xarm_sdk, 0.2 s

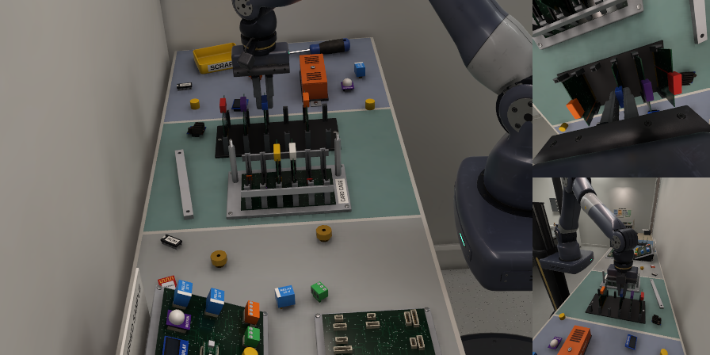R 527 -280 93, -1 0 -100, 100 8 -1, 11. Base. Camera 379 1044 865, 10 -80 -59, -100 -7 -7
arm.set_servo_cartesian([527.0, -279.8, 92.7, -179.7, 0.0, 94.5])
arm.set_gripper_position(85)
base.move(0.0, 0.0, 0.0)

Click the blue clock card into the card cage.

arm.set_servo_cartesian([526.9, -279.7, 94.0, -179.8, 0.1, 94.5])
arm.set_gripper_position(0)
base.move(0.0, 0.1, 0.0)
